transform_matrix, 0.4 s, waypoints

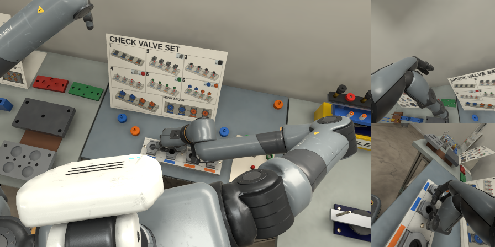R 381 -96 39, 0 0 -100, 43 90 0, 9, tips 17 27 107, 25 61 109, 6 45 64, -13 42 57. L 625 47 506, 0 0 -100, -100 0 0, 96, tips 17 13 122, 29 -106 123, 6 -107 125, -18 -107 121. Camera 24 -73 1032, 41 -9 -91, -21 -98 0
right matrix: -0.902 0.431 -0.001 0.381 0.431 0.902 0.001 -0.096 0.002 0.000 -1.000 0.039; gripper: 0.009; thumb: 0.017 0.027 0.107; index: 0.025 0.061 0.109; middle: 0.006 0.045 0.064; ring: -0.013 0.042 0.057
left matrix: 0.000 -1.000 -0.001 0.625 -1.000 0.000 0.000 0.047 0.000 0.001 -1.000 0.506; gripper: 0.096; thumb: 0.017 0.013 0.122; index: 0.029 -0.106 0.123; middle: 0.006 -0.107 0.125; ring: -0.018 -0.107 0.121

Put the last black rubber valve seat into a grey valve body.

right matrix: -0.782 0.623 -0.005 0.362 0.623 0.782 -0.003 -0.138 0.002 -0.005 -1.000 0.057; gripper: 0.019; thumb: 0.017 0.022 0.107; index: 0.026 0.070 0.109; middle: 0.006 0.044 0.072; ring: -0.013 0.041 0.064
left matrix: -0.001 -1.000 0.000 0.624 -1.000 0.001 0.000 0.047 0.000 0.000 -1.000 0.506
